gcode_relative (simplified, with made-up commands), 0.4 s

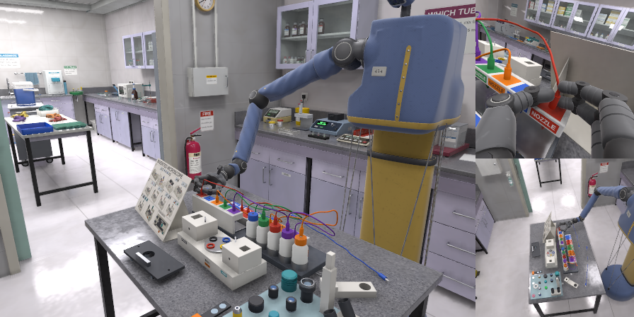R 726 -601 134, 96 29 -4, 29 -92 26, 3, tips 0 -11 157, 15 15 158, -15 14 162. Base. Camera 1669 499 690, -71 -65 -27, -68 74 -1

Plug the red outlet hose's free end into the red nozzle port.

G91 G1 X1.6 Y-0.7 Z9.7 A0.0 B0.0 C0.0 S0.0
M100 (thumb) 0.0 0.9 -0.2
M100 (index) 0.0 -1.2 0.1
M100 (middle) 0.0 -1.0 -0.5
